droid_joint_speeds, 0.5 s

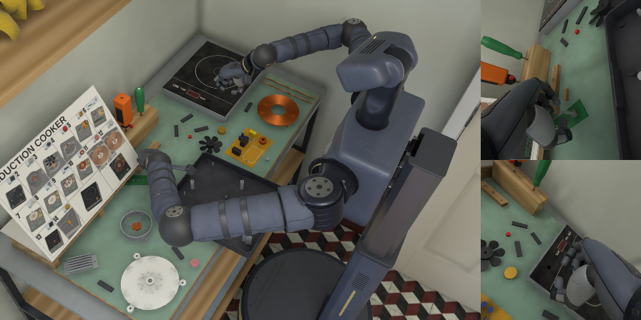R joints 66 58 -78 112 46 -62 54, 550 -233 961, 0 0 -100, 99 13 0, 11, tips 17 28 107, 17 66 108, 6 44 74, -10 40 66, -21 39 60. L joints 76 38 -104 84 66 -28 -3, 618 141 868, 22 14 -97, -53 85 0, 13, tips 18 -27 106, 17 -67 108, 6 -43 74, -10 -41 66, -21 -39 60. Torso joints 757. Base. Camera -16 934 2253, 24 -57 -79, -87 -48 8

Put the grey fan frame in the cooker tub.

[0.00, 0.00, 0.00, 0.00, 0.00, 0.00, 0.00, 0.88, 0.000, 0.000, 0.000, 0.000, 0.000, 0.000, 0.000, 0.000, 0.000, 0.000, 0.000, 0.000, 0.000, 0.000, 0.000, -0.11, -0.06, -0.01, -0.12, -0.03, 0.08, -0.02, 0.86, 0.000, 0.000, 0.000, 0.000, 0.000, 0.000, 0.000, 0.000, 0.000, 0.000, 0.000, 0.000, 0.000, 0.000, 0.000, 0.000, 0.000, 0.000, 0.000]
